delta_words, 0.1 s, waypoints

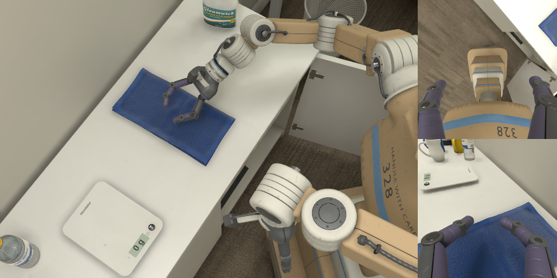R -132 1172 546, -74 49 -46, -53 -1 85, 40, tips 0 -29 146, 0 27 146. L 96 885 176, 7 100 1, -20 0 98, 126, tips 0 75 146, 0 -74 147. Camera 1996, -3 93 37, 100 3 0

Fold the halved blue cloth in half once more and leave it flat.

R right 85 down 4 near 31 tipaway 1 ccw 14 tipright 1 open 2t500499500i500502500 L right 0 tipaway 0
